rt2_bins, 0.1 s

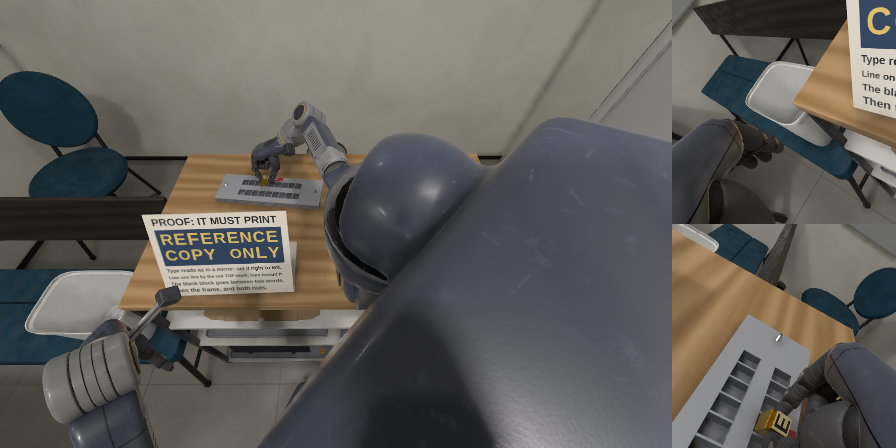R 540 -502 43, 8 18 -98, 93 35 14, 5, tips 16 34 125, 15 63 126, 7 44 67, -10 42 60, -21 40 54. L 429 3 97, 0 0 -100, -100 0 0, 96, tips 15 12 123, 21 -106 124, 4 -106 125, -13 -107 122, -28 -104 102. Base. Head -62 54. Camera 68 -67 639, 27 -52 -81, -88 -47 0

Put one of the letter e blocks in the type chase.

0 129 130 127 121 135 129 255 127 127 128 128 128 128 128 128 128 128 128 128 128 128 128 128 128 128 128 128 128 0 128 128 128 128 128 128 128 128 128 128 128 128 128 128 128 128 128 128 128 128
